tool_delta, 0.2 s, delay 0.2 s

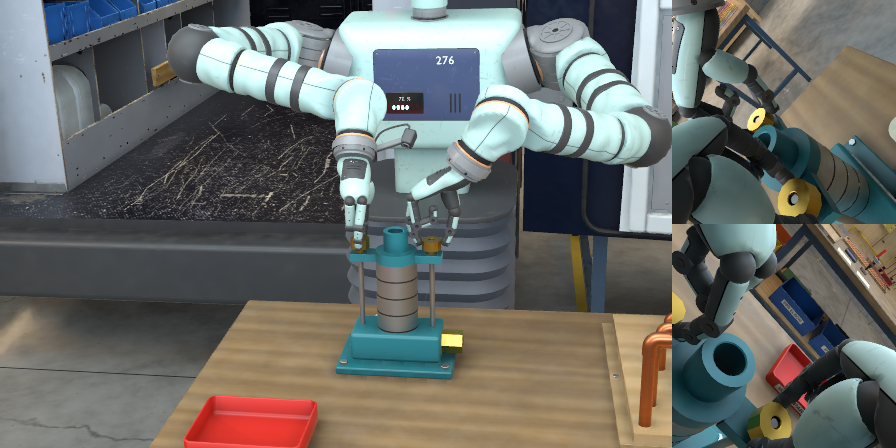R 14 482 1350, 0 100 1, -18 1 -98, 15, tips 14 20 105, 13 59 106, 6 38 53. L 117 480 1330, 1 100 0, 99 -1 -17, 15, tips 13 -21 104, 13 -59 105, 5 -37 53. Base. Camera 673, -1 32 95, 100 4 0

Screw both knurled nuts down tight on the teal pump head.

R499500500499500398507t499495500i500505500m500499506 L500499501500501398504t500504500i500497500m500500502 B500500500
